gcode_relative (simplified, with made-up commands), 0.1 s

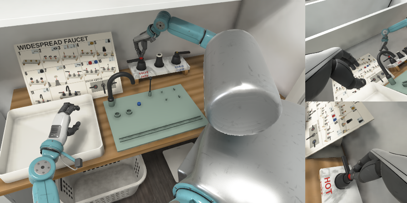R 662 -372 147, 2 0 -100, 100 7 2, 0, tips 13 42 124, 22 50 125, 4 49 123. L 586 110 149, 36 -78 -51, -37 39 -84, 40, tips 15 -19 124, 21 -75 125, 4 -74 125. Base. Camera 81 375 709, 40 -60 -69, -82 -57 2

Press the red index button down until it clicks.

T1 G91 G1 X-0.1 Y0.0 Z6.3
T2 G91 G1 X0.0 Y0.0 Z0.0 A0.0 B0.0 C0.0 S40.4
